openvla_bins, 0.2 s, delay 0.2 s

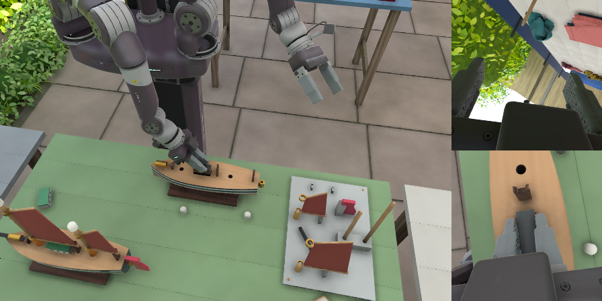R -73 45 1107, 58 58 57, -18 78 -61, 21. L 261 -149 906, 48 87 -5, 69 -34 64, 94. Base. Camera 1028, 0 -61 -79

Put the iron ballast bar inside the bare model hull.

128 131 132 128 128 128 0 128 128 128 128 128 128 255 128 128 128
